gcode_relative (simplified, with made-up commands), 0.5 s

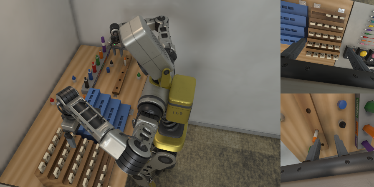R 409 -432 130, 1 -11 -99, 100 2 0, 37. L 290 342 361, 0 0 -100, 0 100 0, 110. Base. Camera -73 776 1159, 17 -65 -74, -97 -26 0

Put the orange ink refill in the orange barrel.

T1 G91 G1 X-34.6 Y-9.2 Z-4.8 A-1.3 B0.0 C-6.0 S36.6
